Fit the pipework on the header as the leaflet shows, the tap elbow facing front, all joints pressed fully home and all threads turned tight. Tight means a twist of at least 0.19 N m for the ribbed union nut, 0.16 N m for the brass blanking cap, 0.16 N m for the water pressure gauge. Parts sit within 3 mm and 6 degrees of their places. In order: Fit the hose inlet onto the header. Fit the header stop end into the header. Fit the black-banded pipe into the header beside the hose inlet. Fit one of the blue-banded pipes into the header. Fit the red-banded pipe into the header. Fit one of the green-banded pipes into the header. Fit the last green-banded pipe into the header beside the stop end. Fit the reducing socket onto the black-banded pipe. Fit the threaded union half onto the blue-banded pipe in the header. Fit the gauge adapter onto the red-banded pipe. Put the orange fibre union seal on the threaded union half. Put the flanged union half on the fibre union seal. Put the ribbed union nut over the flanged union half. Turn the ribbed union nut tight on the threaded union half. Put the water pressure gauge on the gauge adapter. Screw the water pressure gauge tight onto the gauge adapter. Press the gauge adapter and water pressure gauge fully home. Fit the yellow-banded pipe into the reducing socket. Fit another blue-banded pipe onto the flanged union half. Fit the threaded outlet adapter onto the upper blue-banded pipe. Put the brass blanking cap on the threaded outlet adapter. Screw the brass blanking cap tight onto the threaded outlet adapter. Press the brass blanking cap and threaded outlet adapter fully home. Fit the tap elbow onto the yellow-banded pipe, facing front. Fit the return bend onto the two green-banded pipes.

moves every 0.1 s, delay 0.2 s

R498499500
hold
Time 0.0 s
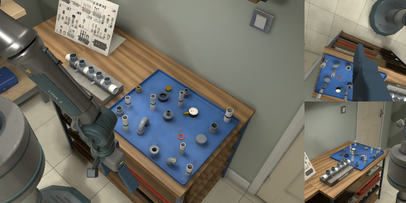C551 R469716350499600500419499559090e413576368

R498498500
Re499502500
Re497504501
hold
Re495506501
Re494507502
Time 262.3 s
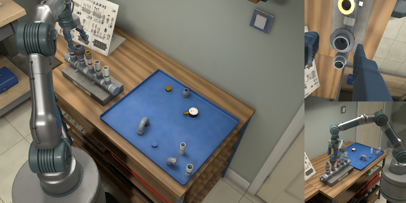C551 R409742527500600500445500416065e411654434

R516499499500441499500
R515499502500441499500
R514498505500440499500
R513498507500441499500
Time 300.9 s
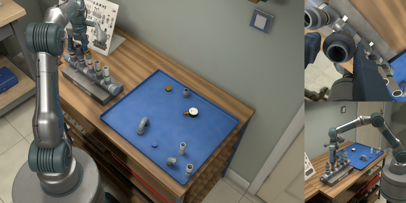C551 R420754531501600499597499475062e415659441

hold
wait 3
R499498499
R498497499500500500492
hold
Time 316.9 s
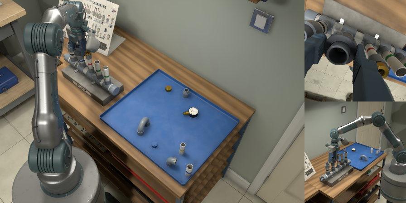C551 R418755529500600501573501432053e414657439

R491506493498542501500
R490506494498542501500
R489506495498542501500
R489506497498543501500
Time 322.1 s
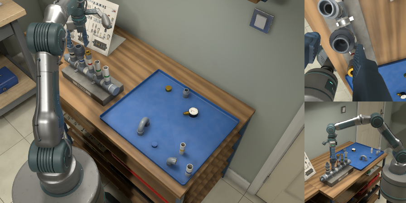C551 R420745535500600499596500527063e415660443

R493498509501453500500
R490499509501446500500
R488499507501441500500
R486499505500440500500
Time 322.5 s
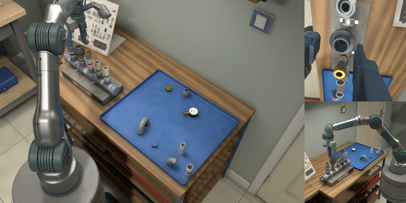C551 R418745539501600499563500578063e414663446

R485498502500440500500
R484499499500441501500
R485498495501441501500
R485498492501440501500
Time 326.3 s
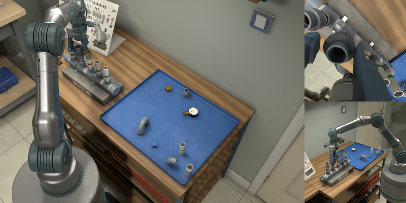C551 R420754531501600499597499474063e415659442

R499500499500500500460
R499502498500500500490
R499504498500500500490
R499507497500505500490
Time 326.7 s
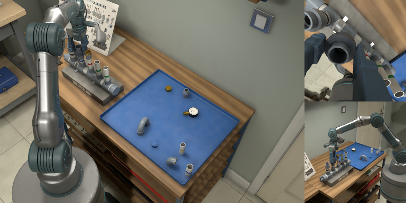C551 R419754532501600499597499474054e415659442

R499509495500511500500
R498510493500519500500
R497510492499526500500
R495509491498533500500
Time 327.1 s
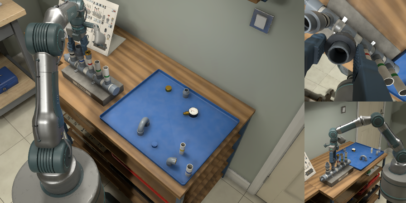C551 R419754531500600501592500461054e415658441

R493509490498539500500
R492509491498542500500
R491509492498544500500
R489509493498545500500
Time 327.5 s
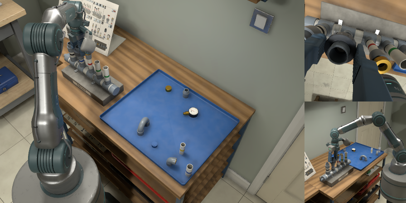C551 R417754528500600501561501421054e414657438

R489509495498545500500
R488509496498545501500
R488509498498545501500
R488509500498545501500
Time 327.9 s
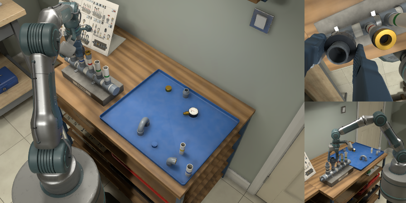C551 R413754526501600501504501400054e412656438

R489509502498545501500
R490509503499545502500
R491509505499545502500
R492509506499545502500
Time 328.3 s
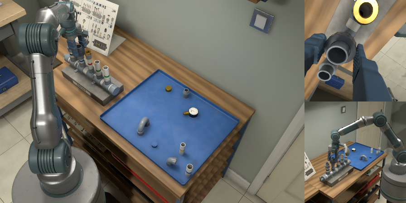C551 R409754528502600500445501417054e410657439

R493510507499545501500
R495510508499544501500
R496510509500544502500
R498509509500545502500
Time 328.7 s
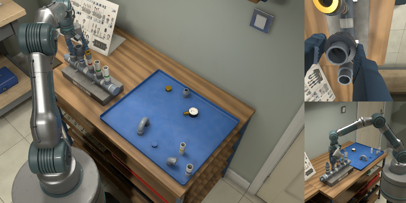C551 R407754531503600499407502465054e409659442

R500510509500545502500
R502510509500545502500
R503510509501545502500
R505510508501545501500
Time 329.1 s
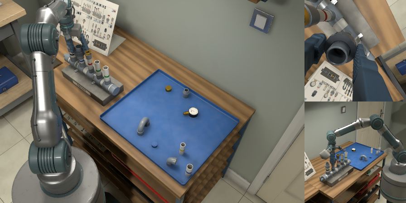C551 R406754535502600498403502526054e409662446

R506510508501545501500
R508510506502545501500
R509510505502545501500
R510510503502545501500
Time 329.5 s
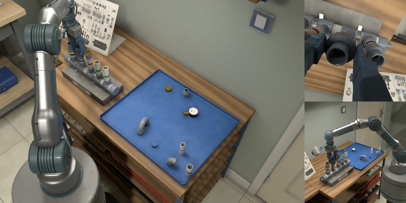C551 R409755538501600498437503578054e410665449

R511510502501545500500
R511510500501545500500
R511510498501545500500
R511510497502545499500
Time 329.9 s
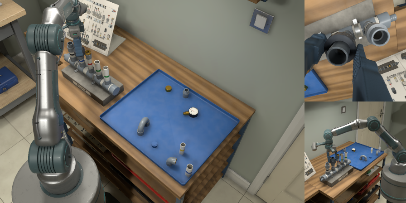C551 R412755540500600498494502600054e412666450

R511510495501545499500
R510510493501545499500
R509510492501545499500
R508510491500544498500
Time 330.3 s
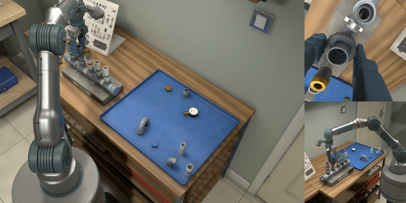C551 R416755539499600498553502585054e414665449

R507510490500542498500
R505510490500537498500
R503510491500531498500
R502510492499524498500
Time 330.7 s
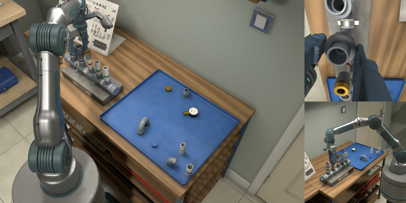C551 R419755536498600500591501542054e415663446

R501510493499517498500
R501510495499510498500
hold
hold
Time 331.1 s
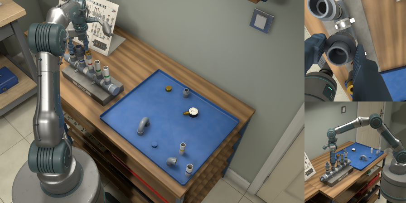C551 R419755534499600500598501518054e416661444

hold
R500506498499500498510
R501502499499500498509
hold
R501495498
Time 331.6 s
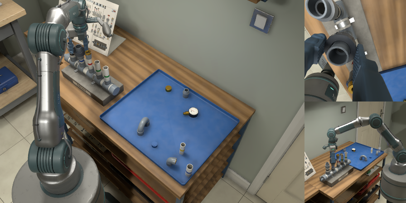C551 R420755534499600499598501517059e416662445

R501482497
R503470498
R503466499
R501471499500499500500
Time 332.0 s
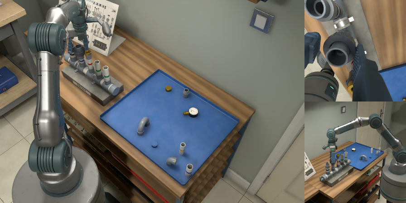C551 R420752535500600499598500517063e415660443

R499483501500492500503
R498493504500483500503
R498499506500472500503
R496499507500464500500
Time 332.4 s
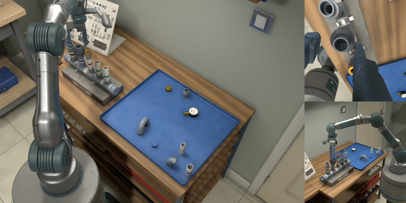C551 R420743535500600499598500521063e415659442

R493499508500453500500
R490498509500446500500
R487499508500441500500
R486499505501440501500
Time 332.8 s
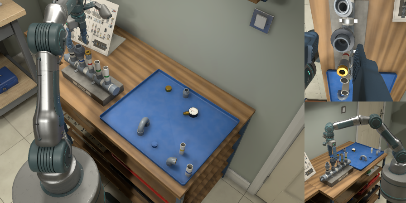C551 R418743539501600499570501572066e414663446

R485499502501440501500
R485498499501441501500
R484498495500441500500
R485498492500441500500
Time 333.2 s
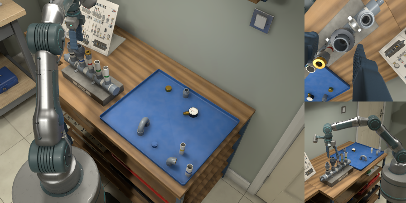C551 R413743541501600499494501600066e412664447

R487499489500441501500
R490499487500441501500
R493498485500440501500
R495498484500440501500
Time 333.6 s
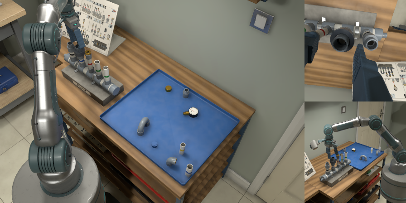C551 R407743538501600499423502563066e410661444

R499498483500441501500
R501499483500441500500
R505498484500441500500
R507499485499441500500
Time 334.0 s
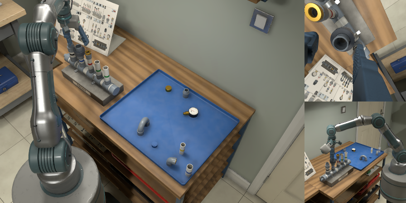C551 R405743532501600499401501485066e409657439

R511498487499441500500
R512499488499440500500
R514498491500440500500
R516499494500441500500
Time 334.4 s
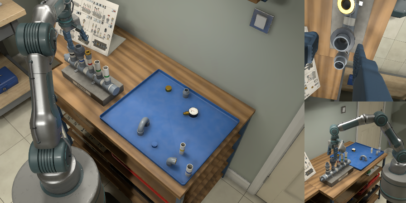C551 R409743527501600499444500417066e411654435

R516499499500441500500
R515499502500441499500
R514498505500440499500
R513498507500442499500
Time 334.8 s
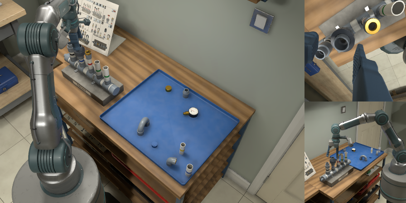C551 R415743526500600500524500403066e413654434

R511499508500448500500
R508499507500456500500
R505498506500467499500
R502500504501476499500
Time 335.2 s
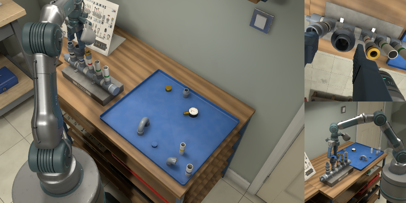C551 R419743529500600499585500447066e415656438

R500509502501487500500
R501519499
R501524499
R500522499500501499496
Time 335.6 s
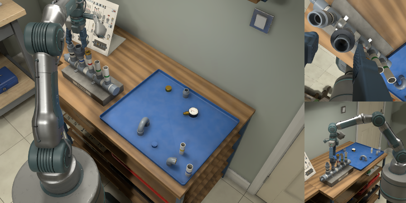C551 R420745531500600499597500474066e415658440

R499516499
R498510499
R499504498
hold
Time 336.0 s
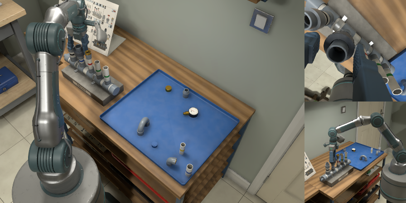C551 R420754531501600499596499473062e415659442

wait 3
R500499499
hold
hold
R499499499501500501493
R499500499501500501490
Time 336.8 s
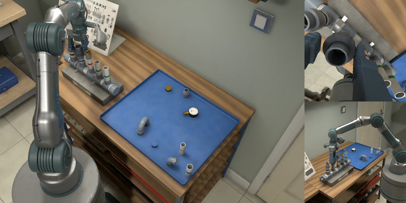C551 R420755531501600499596499473062e415659442

hold
R499500498
R499501498
R499503498500500500460
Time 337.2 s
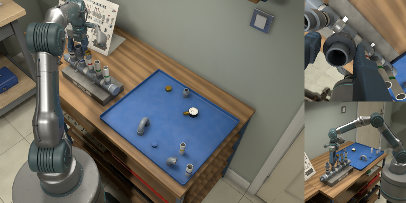C551 R420755531500600500596500473060e415659442

R499505497500505500490
R499507495500511500490
R498507493499519500490
R497507492499525499500
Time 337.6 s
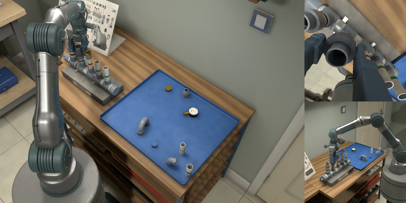C551 R419756531500600500595500469054e415659442

R495507491498533499500
R494507491498539499500
R492507491498543500500
R491507492498544500500
